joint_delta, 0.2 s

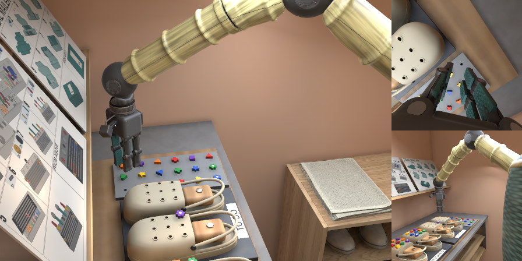R joints 130 6 -8 75 3 -55 -58, 893 -354 130, 0 0 -100, 73 -69 -1, 27. Torso joints 605. Camera 657 692 870, 4 -85 -52, -100 -5 0

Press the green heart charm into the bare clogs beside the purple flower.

R455533515445471498426500
